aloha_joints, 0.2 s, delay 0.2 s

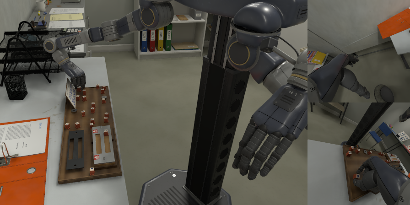R joints -104 -65 98 32 82 -108 -160, 283 -566 777, 0 0 -100, -46 89 0, 9, tips 15 30 125, 15 64 126, 7 44 74, -10 40 66, -22 39 60. L joints -87 -66 146 114 80 -112 3, 322 428 1112, 0 0 -100, -100 0 0, 96, tips 15 12 123, 21 -106 124, 4 -106 125, -13 -107 122, -28 -104 102. Torso joints 576. Base. Camera 724 607 1461, -52 -66 -54, -80 60 4
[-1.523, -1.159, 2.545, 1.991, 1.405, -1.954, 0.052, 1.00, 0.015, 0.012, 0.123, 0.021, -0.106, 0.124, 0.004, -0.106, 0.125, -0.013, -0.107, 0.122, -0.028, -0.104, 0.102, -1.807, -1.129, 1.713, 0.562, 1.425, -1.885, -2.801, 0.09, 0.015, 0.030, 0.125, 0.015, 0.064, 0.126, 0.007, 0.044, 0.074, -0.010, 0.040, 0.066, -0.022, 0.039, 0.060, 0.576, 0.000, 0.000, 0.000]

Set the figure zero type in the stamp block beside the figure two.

[-1.523, -1.159, 2.545, 1.991, 1.405, -1.954, 0.052, 1.00, 0.015, 0.012, 0.123, 0.021, -0.106, 0.124, 0.004, -0.106, 0.125, -0.013, -0.107, 0.122, -0.028, -0.104, 0.102, -1.807, -1.128, 1.713, 0.561, 1.424, -1.882, -2.802, 0.00, 0.015, 0.037, 0.123, 0.016, 0.057, 0.125, 0.007, 0.044, 0.073, -0.010, 0.040, 0.066, -0.021, 0.039, 0.060, 0.576, 0.000, 0.000, 0.000]
